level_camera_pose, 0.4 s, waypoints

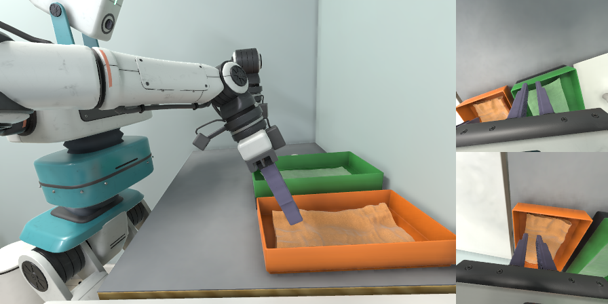R 98 241 382, 40 91 -12, 10 8 99, 21. L 51 220 604, 1 100 -1, 24 0 97, 20. Base. Camera 330, -2 29 96, 100 9 0
R524560346540591488510508599021 L513555401501600499524500597020 B500500500

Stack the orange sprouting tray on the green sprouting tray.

R545563332551586498504500600021 L490560411500600500537500593020
